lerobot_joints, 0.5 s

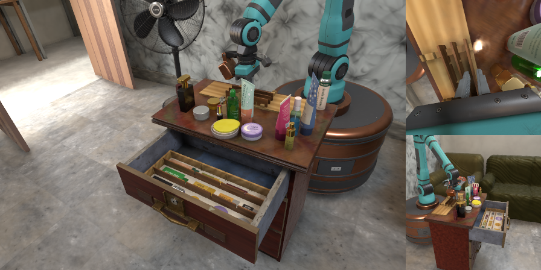R joints 9 0 132 6 49 60, 536 -54 672, -2 8 -100, 96 30 0, 16. Camera 1217 555 1152, -47 -65 -59, -77 63 -8
{"j1.pos": 8.6, "j2.pos": 0.3, "j3.pos": 132.3, "j4.pos": 6.0, "j5.pos": 49.4, "j6.pos": 60.3, "grip.pos": 15}

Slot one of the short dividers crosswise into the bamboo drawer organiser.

{"j1.pos": 8.6, "j2.pos": 1.4, "j3.pos": 133.0, "j4.pos": 6.1, "j5.pos": 47.5, "j6.pos": 60.0, "grip.pos": 15}
